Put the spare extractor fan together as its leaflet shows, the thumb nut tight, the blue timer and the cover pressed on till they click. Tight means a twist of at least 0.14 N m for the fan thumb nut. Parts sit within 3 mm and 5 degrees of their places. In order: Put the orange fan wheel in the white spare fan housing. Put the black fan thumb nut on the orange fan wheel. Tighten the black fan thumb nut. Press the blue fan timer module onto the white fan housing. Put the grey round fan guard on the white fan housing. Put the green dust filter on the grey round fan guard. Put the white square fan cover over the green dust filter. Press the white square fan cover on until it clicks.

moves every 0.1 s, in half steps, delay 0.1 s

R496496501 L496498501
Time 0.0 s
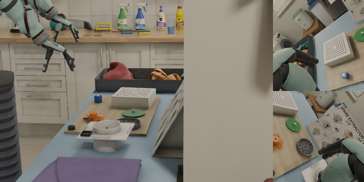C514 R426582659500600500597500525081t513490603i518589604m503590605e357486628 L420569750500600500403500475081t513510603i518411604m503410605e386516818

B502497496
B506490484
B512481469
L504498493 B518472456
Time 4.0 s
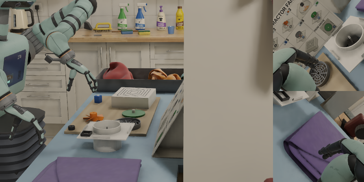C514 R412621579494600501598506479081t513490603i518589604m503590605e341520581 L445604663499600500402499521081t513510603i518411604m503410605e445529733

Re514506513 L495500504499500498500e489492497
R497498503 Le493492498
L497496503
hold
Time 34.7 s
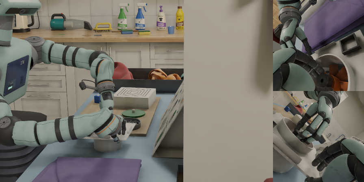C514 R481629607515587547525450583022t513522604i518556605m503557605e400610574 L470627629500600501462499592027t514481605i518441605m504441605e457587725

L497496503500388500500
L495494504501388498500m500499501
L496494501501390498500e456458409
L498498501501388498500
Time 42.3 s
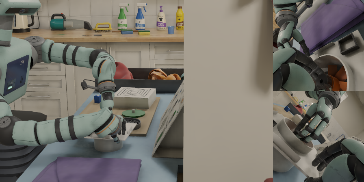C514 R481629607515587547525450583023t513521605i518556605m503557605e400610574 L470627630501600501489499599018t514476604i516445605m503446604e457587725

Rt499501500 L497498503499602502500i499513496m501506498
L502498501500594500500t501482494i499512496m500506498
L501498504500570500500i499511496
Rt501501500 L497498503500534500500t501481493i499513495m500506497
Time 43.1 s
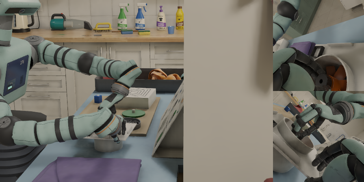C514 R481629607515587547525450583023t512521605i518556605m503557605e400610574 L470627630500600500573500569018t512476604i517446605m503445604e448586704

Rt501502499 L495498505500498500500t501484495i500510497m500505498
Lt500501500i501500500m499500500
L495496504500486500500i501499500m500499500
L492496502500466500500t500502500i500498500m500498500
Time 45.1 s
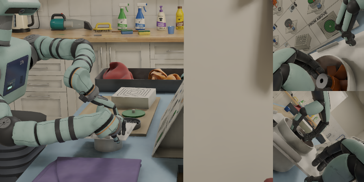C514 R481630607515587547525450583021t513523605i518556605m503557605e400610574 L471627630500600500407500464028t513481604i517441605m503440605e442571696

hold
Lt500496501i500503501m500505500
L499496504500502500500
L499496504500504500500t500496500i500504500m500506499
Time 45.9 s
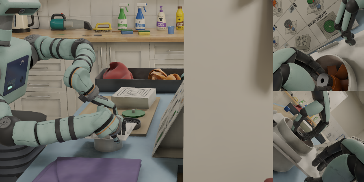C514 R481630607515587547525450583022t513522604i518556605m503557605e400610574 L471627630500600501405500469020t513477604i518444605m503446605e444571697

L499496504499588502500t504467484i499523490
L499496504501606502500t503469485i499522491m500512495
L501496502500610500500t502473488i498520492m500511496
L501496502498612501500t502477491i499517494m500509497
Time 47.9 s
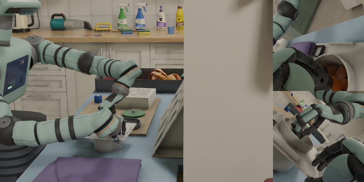C514 R481629607515587547525450583022t513522604i518556605m503557605e400610574 L470627630500600500572500569018t513476604i518445605m503446604e448586704

L493498504501452498500t500501500i500498500m500498500
L495496504499424498500t501502500i500497500m500497500
L497494503498400501500t501502500i500497500m500496500
L499494502498390501500t501502500
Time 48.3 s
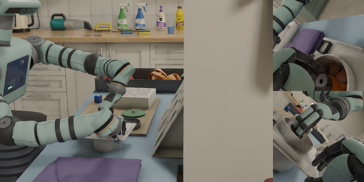C514 R482630607515587547525450583022t513522604i518556605m503557605e400610574 L470627630501600501544499590023t512479605i518442605m503444604e454589717

L502494501498390501500
L502494499498392501500t500501500
L502494499498390501500
Rt500501501 L501494502498388501500m500499501e490450455
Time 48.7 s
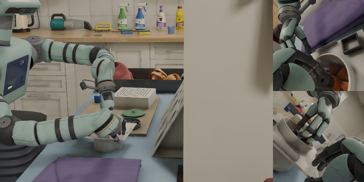C514 R481629607515587547525450583022t513522604i518556605m503557605e400610574 L470627630500600501463499593028t513481605i518440605m503441605e458582725

L499494502499388498500
L497494503501388498500t499500500
Rt500501500 L496494501501388498500i499500500
L497498503502388499500
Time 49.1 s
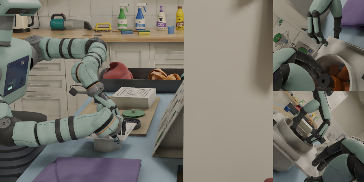C514 R481629607515587547525450583022t513522605i518556605m503557605e400611574 L471627630499600500406499534028t513481605i518440605m503440605e454572713

Rt500501499 L499498502502396499500
L499496502501436498500
L497496503501478498500
hold
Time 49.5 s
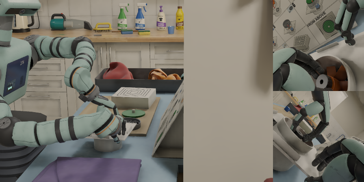C514 R481630607515587547525450583022t513522605i518556605m503557605e400611574 L471627630500600499406500465028t512481605i517440605m503440605e443569696

hold
L495496504t500497500i500502500m501503500
L493496504502502499500t500494500i500505500m501506500
L495496504502504501500
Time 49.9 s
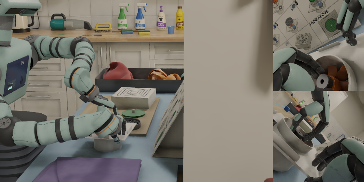C514 R481629607515587547525450583022t513522605i518556605m503557605e400611574 L470627630500600500407500464028t512481605i517441605m503441605e442569696

L497496503501508502500t500498500i500502500m500502500
L499496502498522501500t501487496i500508497m500503498
Rt500501500 L497496503500544500500t503474490i500517494m500508496
Rt500501500 L499496504500574500500t504469485i499521491m500510495
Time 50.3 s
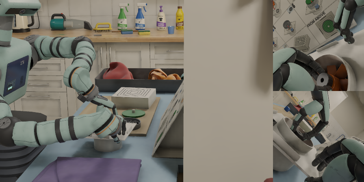C514 R481630607515587547525450583022t513522605i518556605m503557605e400611574 L470627630500600501404500473020t513477605i517443605m504445605e444569698

Rt500501500 L499494504498598501500t503470486i499521492
Rt500501500 L499494504498608501500t503470486i499523491m500510496e548530588
Rt500500499 L501494502500610500500
L498494501500612500500t502473488i501521493m501509497
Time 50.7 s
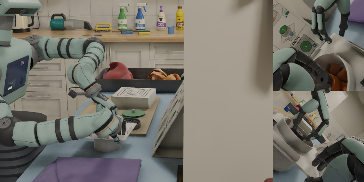C514 R482630607515587547525450583022t513522605i518556605m503557605e400611574 L470627630500600501408500539017t513474604i516444605m503446604e454573714

Rt500501500 L498494501498612501500t501476490i503518494m501507498
L496496501499612502500t500479492i503516495m501506498
L495496504499610502500t500483494i500513496m501505498
L493496504499610502500t500487496i499510497m501504499
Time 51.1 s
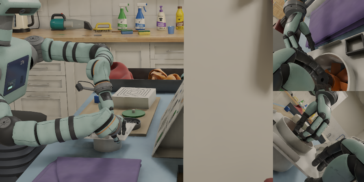C514 R481629607515587547525450583023t512521604i518556605m503557605e400610574 L470627630501600502469499595017t513475604i518444605m503446605e458582725

L493498504499610502500t500489497i499509498m500503499
L497498503499606502500t500490497i500508498
L503498503498598501500
L501498504498568501500t500488497i500509498
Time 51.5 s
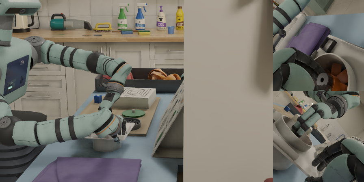C514 R481629607515587547525450583022t513522605i518556605m503557605e400610574 L470627630501600500556500583018t512476604i518444605m503446605e452587711

L497498503500528500500t500485495i499511496m501504498
L495498505502506499500t501482494i499513496m501505498
hold
Lt502478492i499515495m500507498
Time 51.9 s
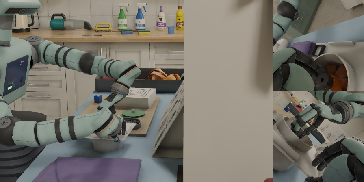C514 R481630607515587547525450583022t513522605i518556605m503557605e400610574 L470627630500600499572501569018t512476604i518444605m504446605e449586706

L497498503t502484495i500511497m500505498
Rt500499500 Lt500496499i500503499m500501499
L495498504500492500500t500501500i500499500m500499500
L495496504500474500500t500501500i500498500m500498500
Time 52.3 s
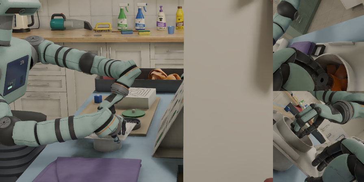C514 R481629607515587547525450583022t513522605i518556605m503557605e400610574 L470627630500600500572500569018t512476604i518444605m503446605e449586706

L493496504500450500500t500501500i500498500m500498500
Rt500501500 L492496502500422500500t501501500i500497500m500497500
L496494501500400500500t501502500m500497500
L498494501498390501500i500499500
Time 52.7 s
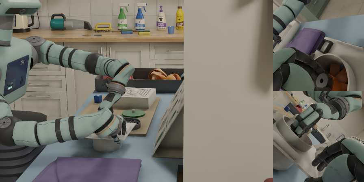C514 R482630607515587547525450583023t512521605i518556605m503557605e400610574 L470627630501600501542499591024t511479604i518442605m503444605e455589718

L502494501498388499500
L502494501498390499500m500499500
L502494501498390501500t501501500m500499500
L501494502498390501500e485450446
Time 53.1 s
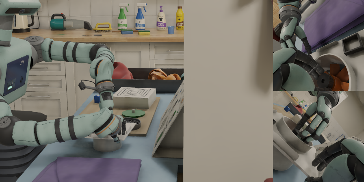C514 R481629607515587547525450583022t512522605i518556605m503557605e400610574 L470627630500600501461499592027t512480604i518441605m503441605e458579725

L499494502499388498500
L496494501501388498500
L496494501501390498500
L499498502501388498500m500499500
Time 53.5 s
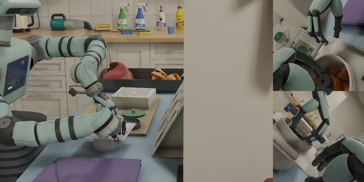C514 R481630607515587547525450583022t512522605i518556605m503557605e400611574 L470627630499600500405499532028t512481604i518441605m503441605e453569712

L499498502501398498500i500499500
L497496503502440499500
hold
L497496505502498499500
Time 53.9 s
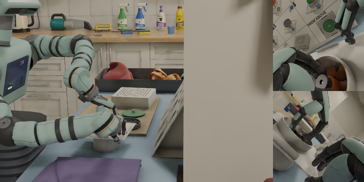C514 R481630607515587548525450583022t513522605i518556605m503557605e400611574 L470627630500600500406499465029t512481604i518440605m503440605e442567696

hold
Lt500497500i500503500m500503500
L497496503t500495500i500504500m500504500
L497496505499502498500i500504500m500504500
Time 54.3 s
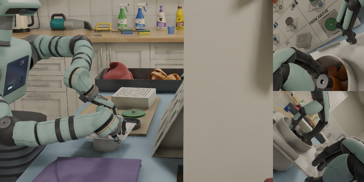C514 R481629607515587547525450583022t512522605i518556605m503557605e400611574 L470627630500600501407500464026t512480604i518441605m503441605e442567695

L497496505499504498500t501500500i500504500m500504500
L497496505500508500500t500495499i500502500m500501500
L497496505500524500500t501483495i500509497m500503498
L497496503500546500500t501478493i499512496m500504498
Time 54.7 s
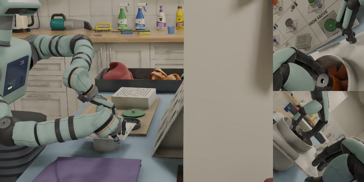C514 R481630607515587547525450583022t512522605i518556605m503557605e400611574 L470627630500600501406501467022t513479605i518444605m503445605e442567696

L499496504500576500500t501478492i499513495m500505498
L499496504500600500500t502476491i499516495m500506498
L501496504501610502500t502473489i500518493m501508497
L501496502499612502500t503470486i500521491m501509496
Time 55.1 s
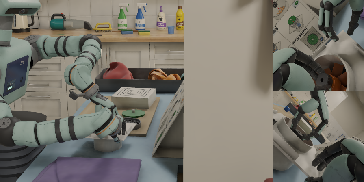C514 R481629607515587547525450583022t512522605i518556605m503557605e400611574 L470627631501600501402501521018t513475604i517444605m503445604e452569709

L498496501498612501500t503468484i499523490
L498496501498612501500m500511496
L496496501498610501500t504469486i496521492
L494496502498610501500t506473488i495519493m500510497
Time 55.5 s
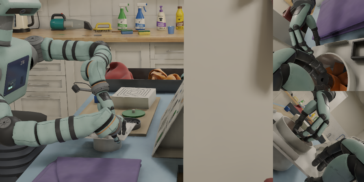C514 R482629607515587547525450583022t512522605i518556605m503557605e400611574 L470627631501600501451499587016t511475604i522446605m504446604e458579725

Rt501500499 L493496504499612502500t507476490i494516494m501508497
L493498504499610502500t507481493i495513495m501505498
L497498503499606502500t505485496i496511497m501503499
L503498503501598502500t503489497i498509497m500502499
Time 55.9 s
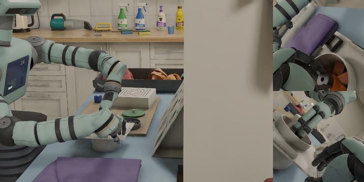C514 R481630607515587547525450583022t513522604i518556605m503557605e400611574 L469627631501600500532500595017t513475604i519444605m503446604e456588721

Rt500500501 L501500504500564500500t500489497
L495500504500524500500t498490497i499510497
Lt498486495i499513496m501503499
L497498505t499478492i499517495m501505499
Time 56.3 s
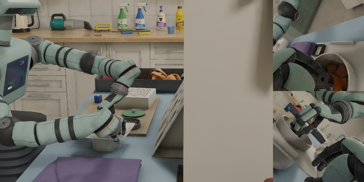C514 R481629607515587547525450583022t513522605i518556605m503557605e400611574 L470627631500600499572501569018t516476604i517444605m503447604e450586707

Lt500479493i500516495
L497498505500498500500t500492498i500506498m500502499
L497498505500494500500t500501500i500499500m500500499
L495498504500478500500t500502500m500499500
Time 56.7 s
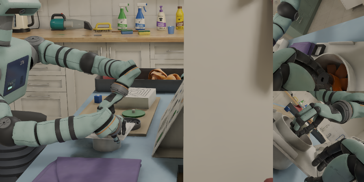C514 R481630607515587547525450583022t513522605i518556605m503557605e400611574 L470627631500600499572501569018t515476604i518444605m503446605e450586707

L493498504500456500500t500502500i500498500m500498500
L495496504500428500500t501502500i500497500m500497500
L496496501500402500500
L498494501499390498500i500499500
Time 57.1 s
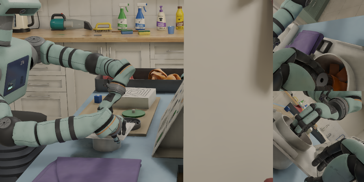C514 R482630607515587547525450583022t513522605i518556605m503557605e400611574 L469628631500600500545500589023t515479604i517441605m503444604e455589718

L501492502498390499500t499502500m500498500
L502494501496390501500
L502494499498390501500t498501500
L500494500500390500500m500499501
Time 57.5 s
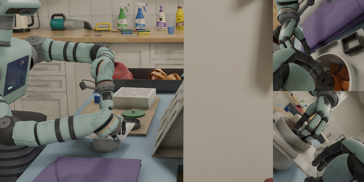C514 R481629607515587547525450583022t513522605i518556605m503557605e400611574 L470627631500600500464500593027t515480604i517440605m503442604e458579726

L496494501499388498500t499500500e474454430
L496496501499388498500
L496496501501388498500
L497498503501388498500
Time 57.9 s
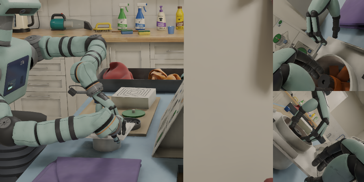C514 R481629607515587547525450583022t513522605i518556605m503557605e400611574 L470627631500600500407500535029t513482604i517440605m503441605e453569713

L499498502501394498500
L499496502502432499500
L497496503502474499500
L497496505
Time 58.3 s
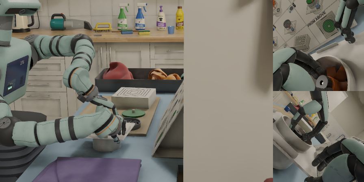C514 R481630607515587548525450583022t513522605i518556605m503557605e400611574 L470627630500600500406500466028t513482604i517440605m503441605e442567696

hold
Lt499498500i500502500m500502500
L495496504500502500500t499500500i500505500m500505500
L493496504t499500500
